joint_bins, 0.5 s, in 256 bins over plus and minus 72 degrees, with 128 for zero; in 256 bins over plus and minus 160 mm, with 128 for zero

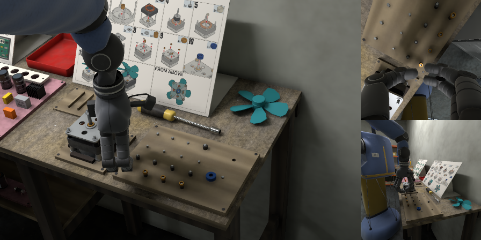R joints 119 25 -126 115 -59 14 -89, 680 -94 35, -1 0 -100, -9 -100 1, 12, tips 0 -18 159, 15 16 160, -15 16 160. Torso joints 575. Camera 787 -917 766, 2 79 -62, 99 -9 -7

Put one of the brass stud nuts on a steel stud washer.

126 128 127 128 129 126 128 20 128 128 128 128 128 128 128 128 128 128
